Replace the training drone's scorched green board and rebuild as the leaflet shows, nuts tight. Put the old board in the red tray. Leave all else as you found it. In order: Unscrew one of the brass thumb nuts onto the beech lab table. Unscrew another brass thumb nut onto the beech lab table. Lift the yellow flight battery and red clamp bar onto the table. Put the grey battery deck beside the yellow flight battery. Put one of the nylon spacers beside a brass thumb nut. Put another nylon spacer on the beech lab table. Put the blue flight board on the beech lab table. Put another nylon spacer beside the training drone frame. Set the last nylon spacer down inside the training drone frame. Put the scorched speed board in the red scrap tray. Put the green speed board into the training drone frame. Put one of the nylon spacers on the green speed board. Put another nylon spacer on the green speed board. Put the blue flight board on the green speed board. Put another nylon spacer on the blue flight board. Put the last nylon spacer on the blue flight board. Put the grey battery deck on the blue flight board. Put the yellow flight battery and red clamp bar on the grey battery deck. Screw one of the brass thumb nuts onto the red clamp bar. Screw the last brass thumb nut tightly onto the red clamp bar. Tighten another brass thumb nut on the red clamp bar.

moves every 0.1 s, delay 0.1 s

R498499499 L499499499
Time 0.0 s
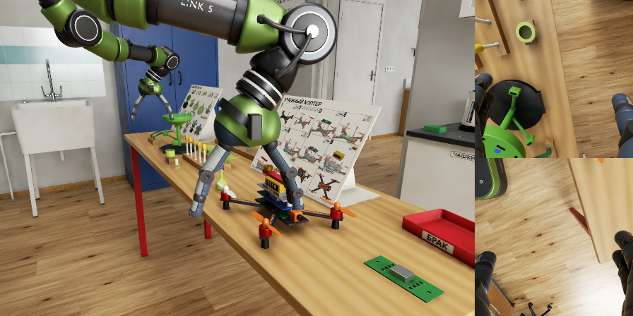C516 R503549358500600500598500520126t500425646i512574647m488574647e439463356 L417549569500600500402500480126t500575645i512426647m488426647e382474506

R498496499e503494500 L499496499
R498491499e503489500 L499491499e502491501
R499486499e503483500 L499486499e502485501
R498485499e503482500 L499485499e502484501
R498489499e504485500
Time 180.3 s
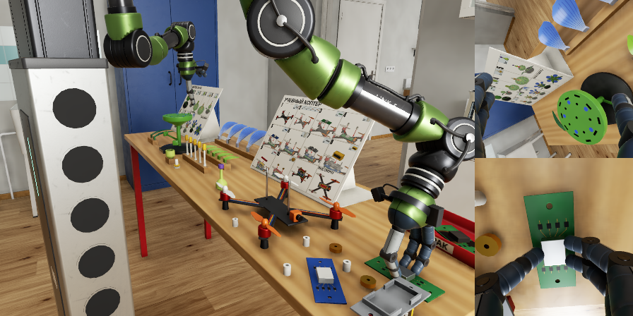C516 R573589375500600500588500548022t500481645i512519647m488520646e516486388 L460523593522570568478572434126t500575645i512426647m488426647e425490486

R500478504500495499500
R504468512501485498500
R509462525502469497500
R514462539503452497500
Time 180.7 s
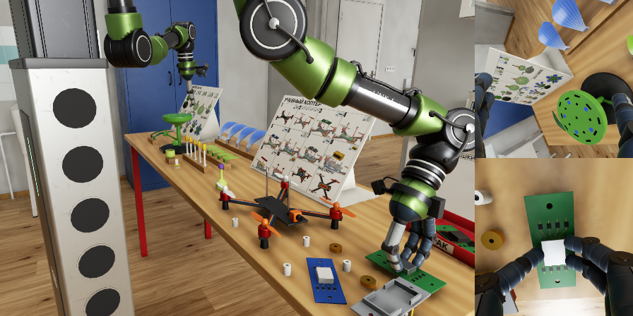C516 R574584376501600500586499551022t500481645i512519647m488520646e512487389 L460523593522570568478572434126t500575645i512426647m488426647e425490486

R517465550502439498500
R520471557500431500500
R521476560498428501500
R522481560496426501500
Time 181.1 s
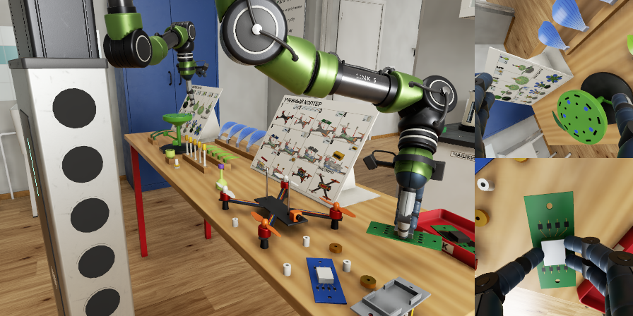C516 R580572391501600504538496592022t500481645i512519647m488520646e504489393 L460523593522570568478572434126t500575645i512426647m488426647e425490486

R522484560497426500500
R522486560498425499500
R521488561500425499500
R522490561500425499500
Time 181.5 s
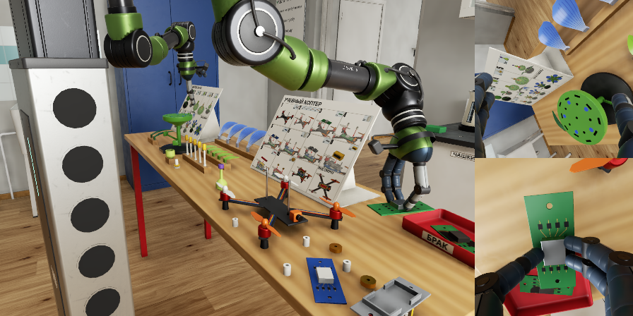C516 R586568407499600501472499596022t500481645i512519647m488520646e503489395 L460523593522570568478572434126t500575645i512426647m488426647e425490486

R522491560501426499500
R522493559501427499500
R521494555501432499500
R519495549501440498500
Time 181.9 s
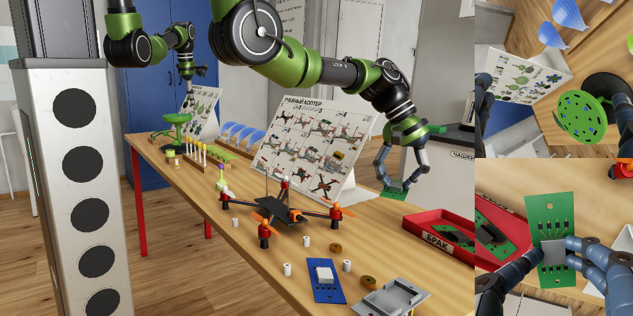C516 R593565427498600499408498540022t500481645i512519647m488520646e504489397 L460523593522570568478572434126t500575645i512426647m488426647e425490486

R516496539501451498500
R512497529502464499500
R508498519502476499500
hold
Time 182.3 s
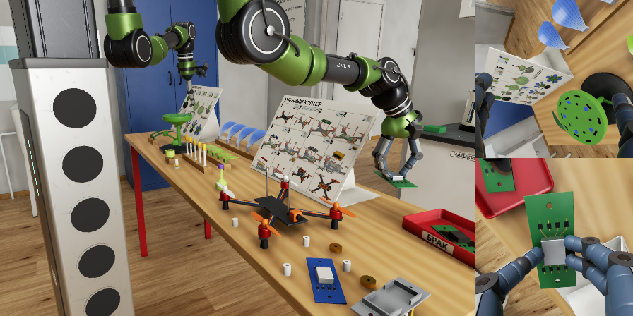C516 R598564440499600499400499490022t500481645i512519647m488520646e507488399 L460523593522570568478572434126t500575645i512426647m488426647e425490486

hold
R501499500501498500500
hold
hold
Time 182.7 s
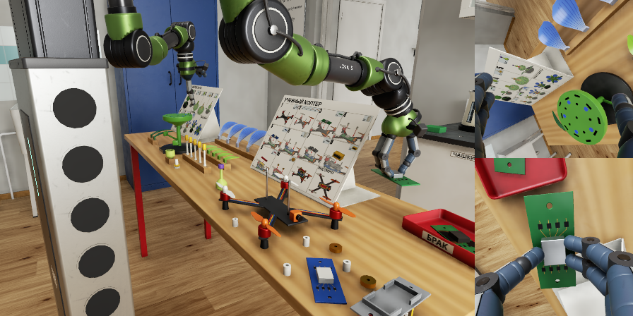C516 R599564441500600499402500482022t500481645i512519647m488520646e507488399 L460523593522570568478572434126t500575645i512426647m488426647e425490486

hold
hold
B497500500
R499499500 B489500500
B476501500
